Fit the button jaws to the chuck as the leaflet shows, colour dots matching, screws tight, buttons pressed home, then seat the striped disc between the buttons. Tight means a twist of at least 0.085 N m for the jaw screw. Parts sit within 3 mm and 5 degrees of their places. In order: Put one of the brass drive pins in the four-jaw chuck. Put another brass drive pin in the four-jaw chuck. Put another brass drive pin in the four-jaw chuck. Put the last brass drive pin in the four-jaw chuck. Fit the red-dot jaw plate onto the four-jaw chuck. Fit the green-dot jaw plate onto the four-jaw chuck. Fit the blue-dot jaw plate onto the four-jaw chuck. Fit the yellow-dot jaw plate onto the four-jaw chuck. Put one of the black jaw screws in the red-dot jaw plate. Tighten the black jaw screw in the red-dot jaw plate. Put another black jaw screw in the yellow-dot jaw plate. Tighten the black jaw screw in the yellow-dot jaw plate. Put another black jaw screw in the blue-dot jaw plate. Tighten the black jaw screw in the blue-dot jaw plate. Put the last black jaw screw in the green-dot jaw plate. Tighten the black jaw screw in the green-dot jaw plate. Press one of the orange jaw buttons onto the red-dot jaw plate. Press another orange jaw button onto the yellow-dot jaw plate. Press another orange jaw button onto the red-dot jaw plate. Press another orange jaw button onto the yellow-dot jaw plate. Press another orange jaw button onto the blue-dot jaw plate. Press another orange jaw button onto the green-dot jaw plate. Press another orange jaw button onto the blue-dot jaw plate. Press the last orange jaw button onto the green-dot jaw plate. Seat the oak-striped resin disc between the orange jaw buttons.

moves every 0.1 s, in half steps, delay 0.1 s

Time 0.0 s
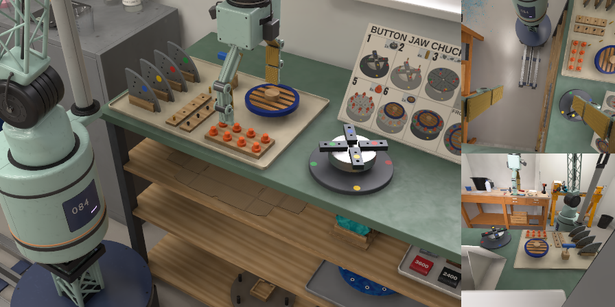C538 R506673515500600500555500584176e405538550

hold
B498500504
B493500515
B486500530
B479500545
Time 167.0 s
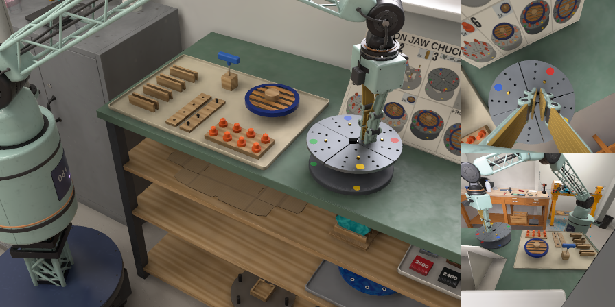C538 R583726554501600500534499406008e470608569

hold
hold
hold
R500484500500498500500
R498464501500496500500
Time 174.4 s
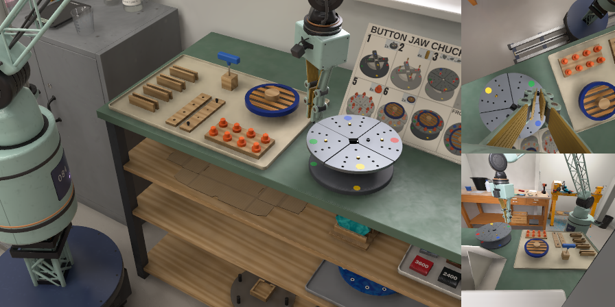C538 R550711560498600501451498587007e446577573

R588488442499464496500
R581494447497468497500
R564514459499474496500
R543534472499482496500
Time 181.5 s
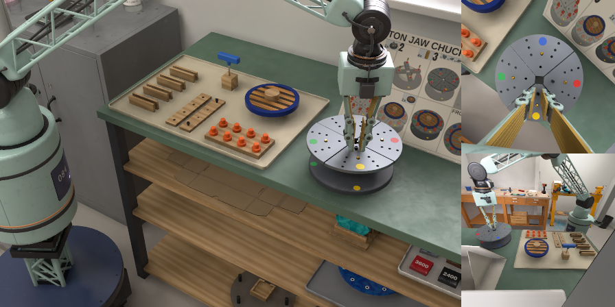C538 R574725545501600500600499502016e464600564

R500500500500416500500
R500500500498414501500
R500502500498414501500
R500500500500414500500
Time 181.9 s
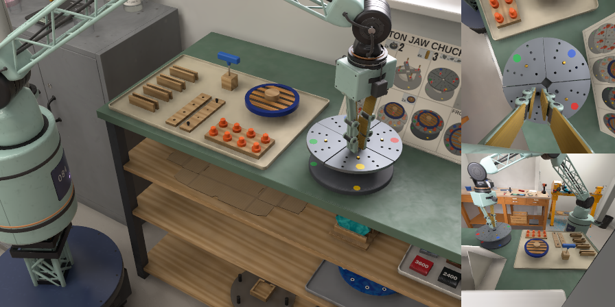C538 R574725545500600500581500559016e464600564

R500500500500414500500
R500500500500412500500
R500500500500412500500
R499500498500414500500
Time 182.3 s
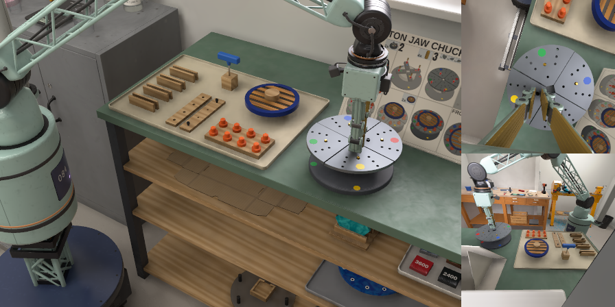C538 R574725545500600500531500595016e465600564

R500500500500414500500
R501500502500414500500
R500500500498414501500
R500500500498414501500
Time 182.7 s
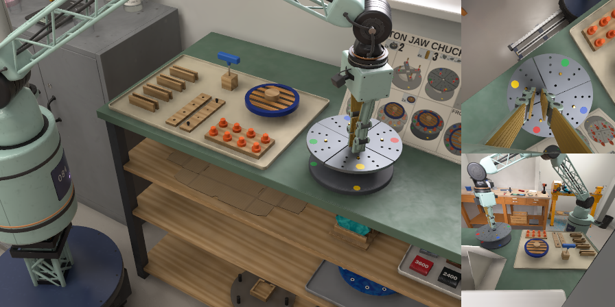C538 R574725545500600501470499595016e465600564

R500500500500412500500
R500500500500412500500
R500500500500414500500
R500500500500414500500
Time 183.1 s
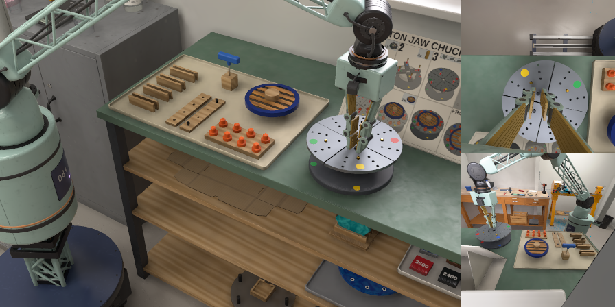C538 R574725545500600500420500560016e465601564

R500500500500414500500
R500500500500412500500
R500500500500412500500
R500500500500414500500
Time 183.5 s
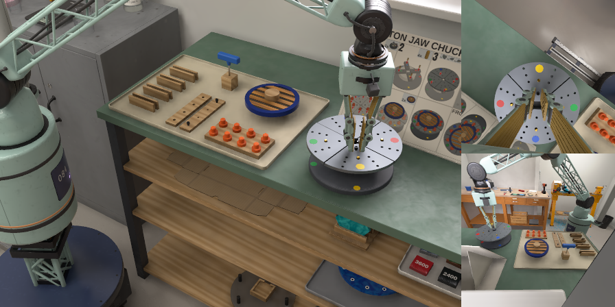C538 R574725545500600500400500501016e465601564

R500500500500414500500
R500500500500412500500
R500500500500412500500
R500500500500414500500
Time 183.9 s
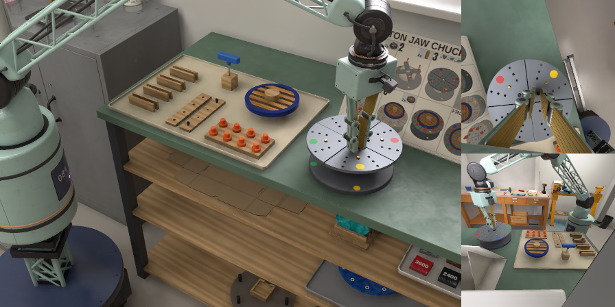C538 R574725545500600500418500442016e465601564

R500500500500414500500
R500500500500426500500
R500500500500458500500
hold
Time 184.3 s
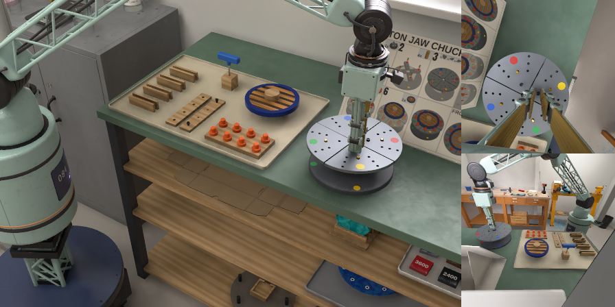C538 R574725545500600500461500408016e465601564

hold
R500500500500502500484
hold
hold
hold
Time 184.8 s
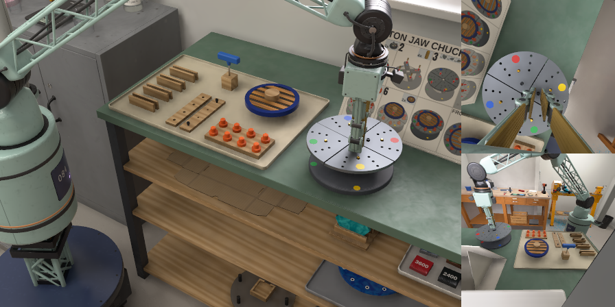C538 R574725545500600500462500407013e465600564

R500500500
hold
R500500500500502500500
R500500500500528500500
R500500500500560500500
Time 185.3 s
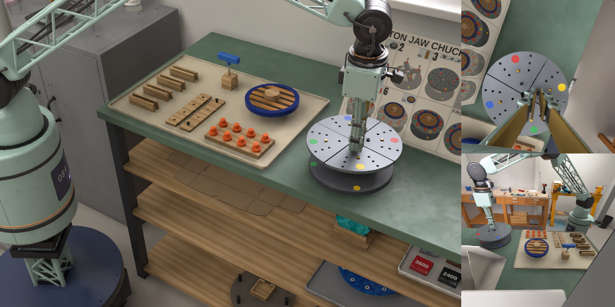C538 R574725545500600500462500408008e465601564

R500500500500582500500
R500500500500586500500
R499498498499586498500
R499498498499586498500
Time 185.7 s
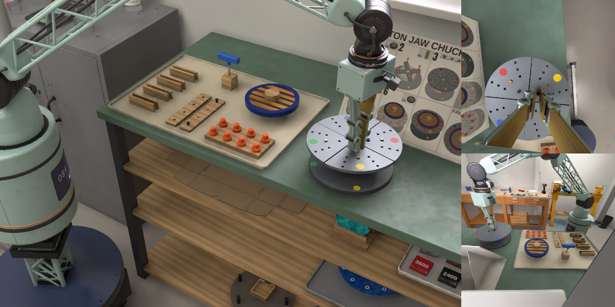C538 R574725545500600500421500438008e465601564

R499498498500588500500
R500498500501588502500
R500500500500586500500
R500500500500586500500
